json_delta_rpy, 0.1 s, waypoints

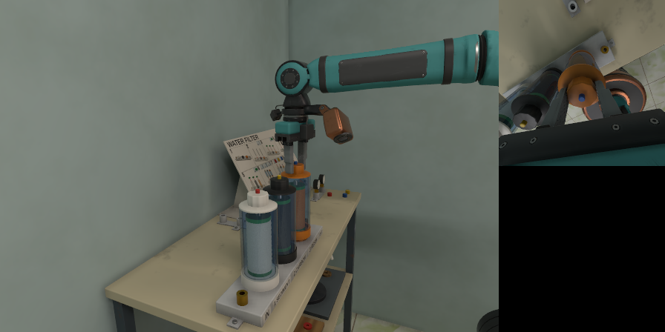R 558 134 224, 0 0 -100, -7 -100 0, 43. Camera 119 827 421, 64 -74 -23, -76 -65 -3

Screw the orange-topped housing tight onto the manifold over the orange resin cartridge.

{"arm": {"position": {"x": 0.1, "y": 0.5, "z": -0.3}, "rotation": {"roll": -0.1, "pitch": 0.0, "yaw": -52.1}, "grip": 0.30}}
